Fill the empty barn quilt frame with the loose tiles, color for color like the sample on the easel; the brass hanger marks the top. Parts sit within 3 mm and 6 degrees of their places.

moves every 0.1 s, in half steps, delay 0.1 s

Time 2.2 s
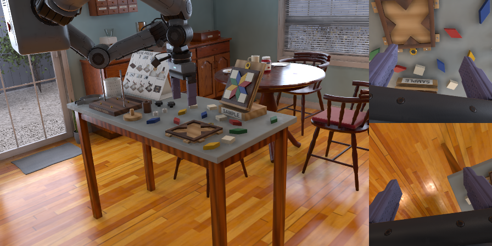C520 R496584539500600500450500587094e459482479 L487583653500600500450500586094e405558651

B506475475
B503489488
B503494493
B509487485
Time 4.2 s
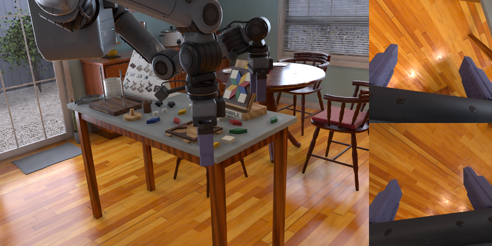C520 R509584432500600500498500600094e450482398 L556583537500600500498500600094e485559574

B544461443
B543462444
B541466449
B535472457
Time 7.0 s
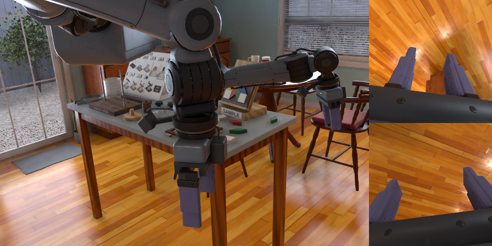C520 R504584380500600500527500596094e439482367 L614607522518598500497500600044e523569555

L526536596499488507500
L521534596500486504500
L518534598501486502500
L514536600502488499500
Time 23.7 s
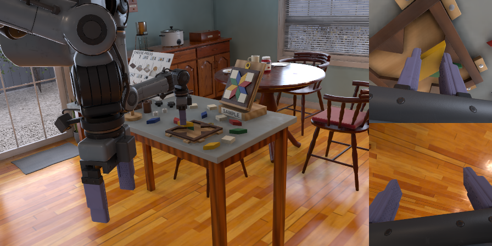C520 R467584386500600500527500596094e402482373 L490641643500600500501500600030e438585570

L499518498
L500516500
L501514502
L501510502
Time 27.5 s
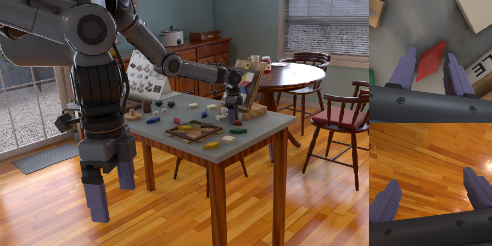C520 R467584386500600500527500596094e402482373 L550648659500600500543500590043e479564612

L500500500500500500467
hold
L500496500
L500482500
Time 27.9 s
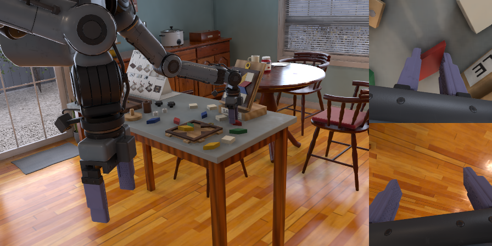C520 R467584386500600500527500596094e402482373 L550648659500600500543500590030e479565612

L496466497500498500500
L475456489498484501500
L449458478498470501500
L425472468500458500500
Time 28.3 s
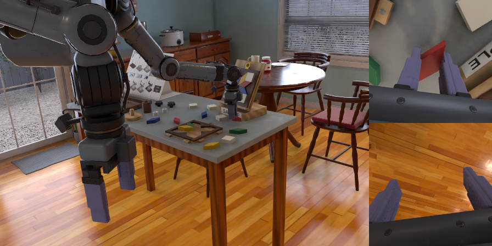C520 R467584386500600500527500596094e402482373 L548641658500600500538500593030e475569608

L411486463500450500500
L404496459498446501500
L404502459499446503500
L407502460499444503500
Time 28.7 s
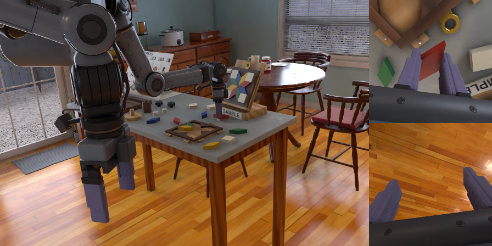C520 R467584386500600500527500596094e402482373 L530637650501600500503500600030e460580593

L406502458498444501500
L406502458498444501500
L407502460500446500500
L413504463500450500500
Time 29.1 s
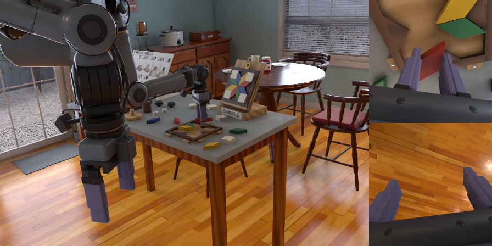C520 R467584386500600500527500596094e402482373 L509637641500600500461500592030e443585579

L422508468498456501500
L443512477498466501500
L464514485501478502500
L484510493501490502500
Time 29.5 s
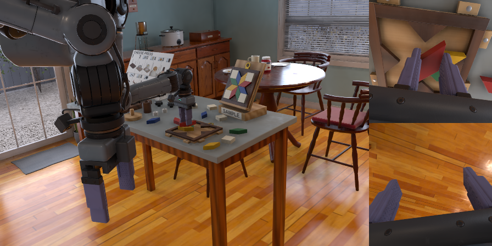C520 R467584386500600500527500596094e402482373 L493638635500600500435500576030e431585567

hold
hold
hold
L500510500
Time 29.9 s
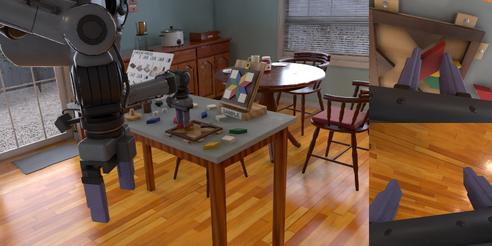C520 R467584386500600500527500596094e402482373 L490640633500600500430500571030e429585566

L500520500
L501518502
L500510504
L500510504
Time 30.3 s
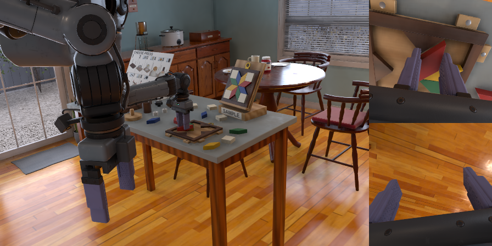C520 R467584386500600500527500596094e402482373 L490642633500600500430500571030e429585567

L500512500
L502512499
L502510499
hold
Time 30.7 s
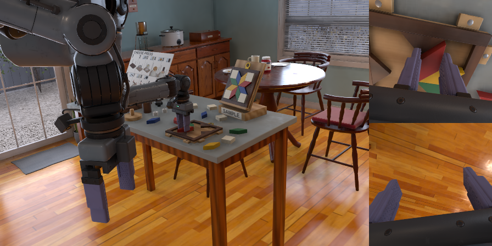C520 R467584386500600500527500596094e402482373 L490645634500600500430500571030e429585567

L499502498
hold
hold
L500500500500502500510
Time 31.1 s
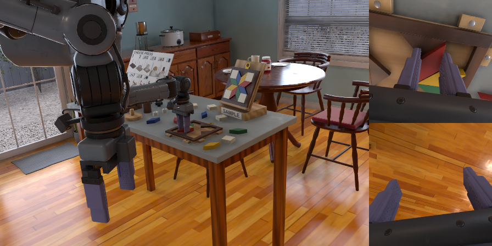C520 R467584386500600500527500596094e402482373 L490646633500600500430500571030e429585567

L500500500500502500507
hold
hold
L500496500
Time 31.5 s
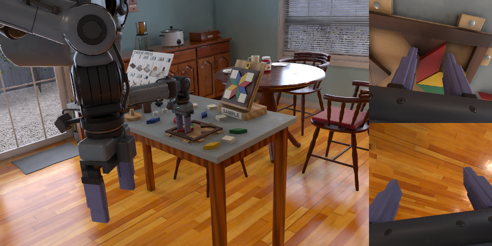C520 R467584386500600500527500596094e402482373 L490646633500600500431500572040e429585567

L504482500
L515470498500502500506
L545474498500510500500
L574484493500516500500
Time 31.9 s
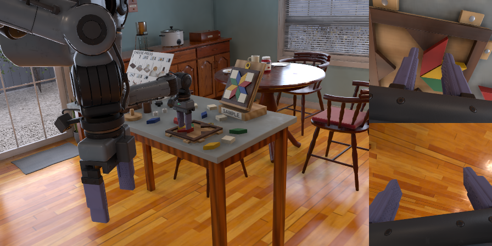C520 R467584386500600500527500596094e402482373 L492642633500600500431500572037e430585567

L594490491500520500500
L600496490500522500500
L603498491499522498500
L603498491499522498500
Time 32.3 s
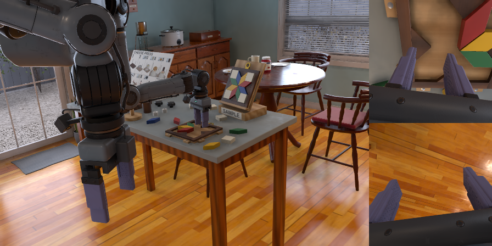C520 R467584386500600500527500596094e402482373 L511640632499600500442499582043e439585577

L603500491500522500500
L602500489500520500500
L597500490499520498500
L586502491499520498500
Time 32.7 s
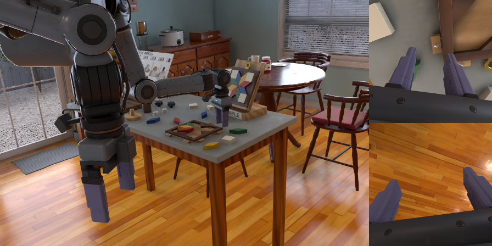C520 R467584386500600500527500596094e402482373 L534640630499600500456500590043e455583585

L566506495500514500500
L546508497502510499500
L523504496
hold
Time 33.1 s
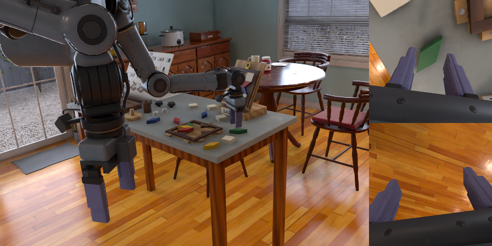C520 R467584386500600500527500596094e402482373 L549641629499600500468499595043e468578590

hold
hold
L500514500
L497528499500502500500
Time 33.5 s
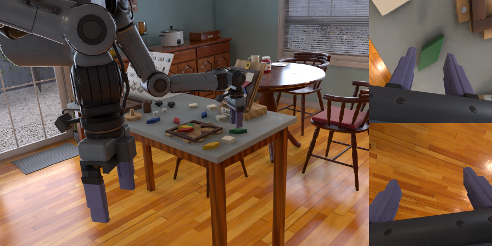C520 R467584386500600500527500596094e402482373 L550642628500600500468500595043e468578590

L497530499
L498526501500500500460
L500516500500500500460
L500504500500500500460
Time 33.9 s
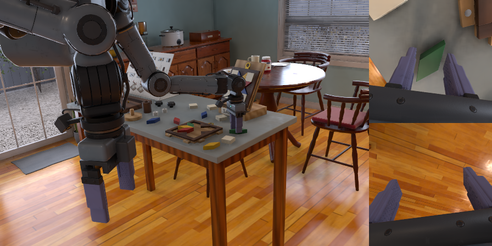C520 R467584386500600500527500596094e402482373 L549648628500600500468500595043e468578590

L500500500
L500500500500500500461
hold
L500498500
L500482500
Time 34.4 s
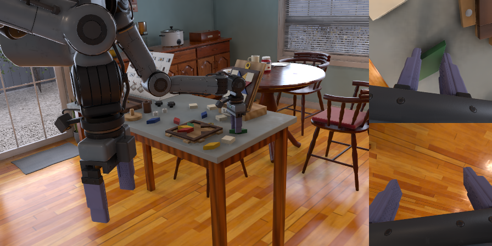C520 R467584386500600500527500596094e402482373 L549648628500600500469500595030e468578590

L495464498500496500500
L472454499499480498500
L444456499500462500500
L421472498498448501500
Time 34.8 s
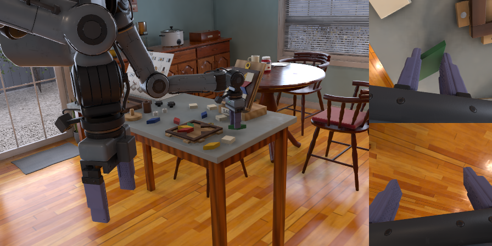C520 R467584386500600500527500596094e402482373 L547641628501600500462500593030e465579589

L410488499498440501500
L403496499501434502500
L403500499501432502500
L405502498498432501500
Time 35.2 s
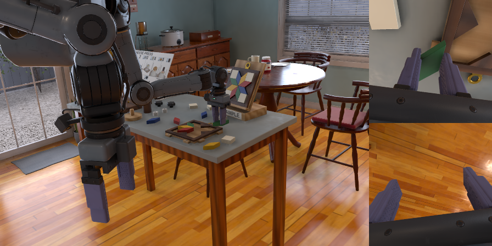C520 R467584386500600500527500596094e402482373 L528637628500600500426500568030e449584583

L408502499498436501500
L410502499500440500500
L419506499501444502500
L440512499501458502500
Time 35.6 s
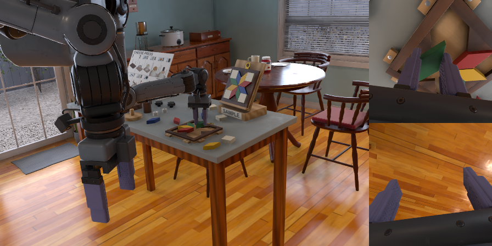C520 R467584386500600500527500596094e402482373 L507637627501600500403501524030e433585576

L463514500500474500500
L483510498500488500500
L496504500
hold
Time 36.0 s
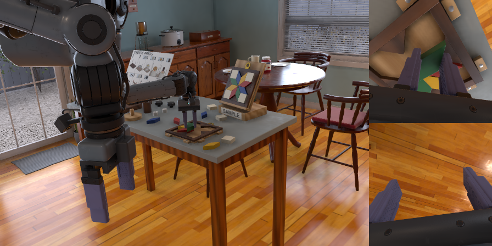C520 R467584386500600500527500596094e402482373 L498640627500600500400500501030e427585572

hold
L502504499
L501508502
L501514502
